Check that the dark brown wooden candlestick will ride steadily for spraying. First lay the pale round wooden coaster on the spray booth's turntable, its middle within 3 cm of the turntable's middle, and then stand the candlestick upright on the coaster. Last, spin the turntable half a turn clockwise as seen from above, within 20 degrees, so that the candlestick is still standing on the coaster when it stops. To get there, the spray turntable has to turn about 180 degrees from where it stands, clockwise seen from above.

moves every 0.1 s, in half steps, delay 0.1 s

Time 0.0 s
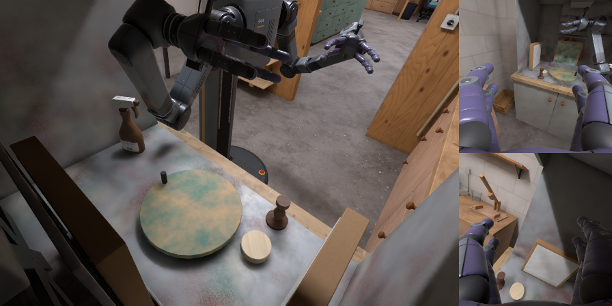C542 R519540356587507451457460419151t522413676i522587676m478587676r478413676e457627442 L616578475463507407407495537151t522588676i522412676m478412676r478588676e604642607

hold
L500498500
L500496500
Re503498505 L500492500e498490501
Re504496511 L500486500e497484502
Re506494513 L501482502e498482501
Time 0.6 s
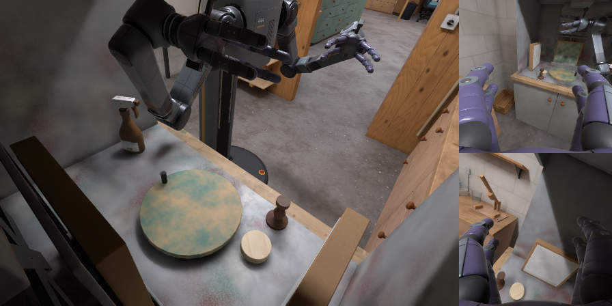C542 R519540356587507451457459419151t522413676i522587676m478587676r478413676e457626443 L617576475463507407407495537151t522588676i522412676m478412676r478588676e604640607

Re507494515 L501480502e498480501
R500502500e506492517 L500476500e498476501
Re507490519 L500472500e498472501
Re508488521 L498470501e498468501
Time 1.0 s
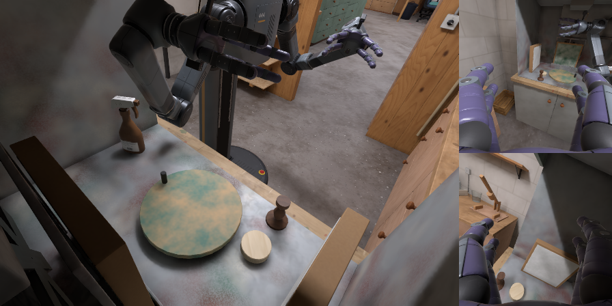C542 R519540356587507451457459419151t522413676i522587676m478587676r478413676e459624447 L617571475463507407407495537151t522588676i522412676m478412676r478588676e604635607

Re509484523 L500466500e498464501
Re510484524 L500462500e500462500
Re511482526 L500460500e500460500
Re509480527 L500460500e500460500
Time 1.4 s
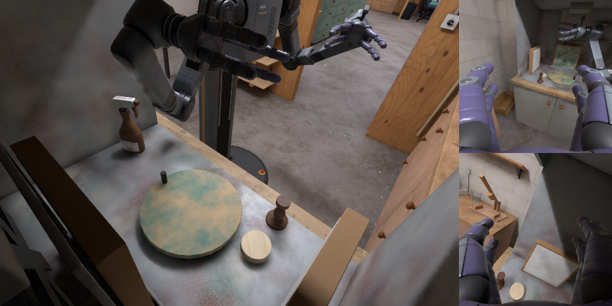C542 R519540356587507451457459419151t522413676i522587676m478587676r478413676e461620452 L616563475463507408407495537151t522588676i522412676m478412676r478588676e604627607

Re509478527 L500458500e500460500
Re509478527 L501456502e502460499
Re511478526 L501456502e502458499
Re511476526 L500456500e502458499
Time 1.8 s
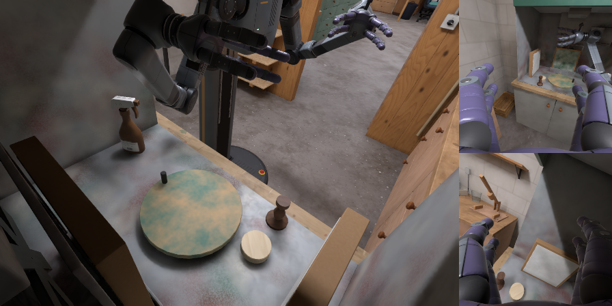C542 R519540356587507451457459419151t522413676i522587676m478587676r478413676e463616458 L617553475463507408407495537151t522588676i522412676m478412676r478588676e605618607

Re509474527 L500456500e502458499
Re509474527 L500456500e502458499
Re511474526 L498456501e500458500
Re511472526 L498458501e498460501
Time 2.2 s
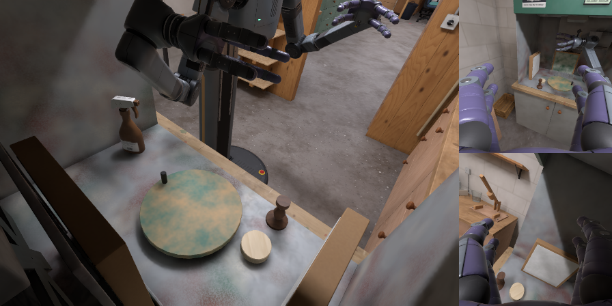C542 R519540356587507451457459419151t522413676i522587676m478587676r478413676e466610464 L616543475463507408407495537151t522588676i522412676m478412676r478588676e605608607

Re510472524 L500462500e497460502
Re510472524 L500464500e497460502
Re510470524 L500466500e494462501
Re511472522 L500470500e494464501
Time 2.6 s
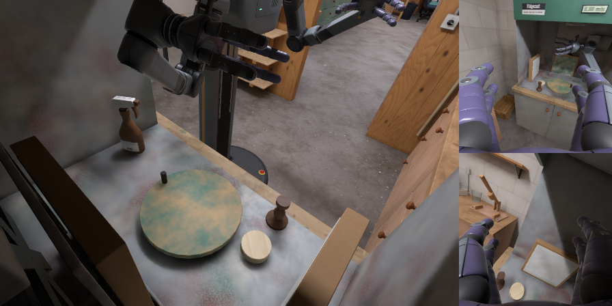C542 R519540356587507451457460419151t522413676i522587676m478587676r478413676e468604469 L616535475463507408407495537151t522588676i522412676m478412676r478588676e604600607

R500498500e508476516 L501474502e497470502
Re506480513 L501476502e500476500
Re503484510 L500480500e502480499
Re502488508 L500484500e502484499
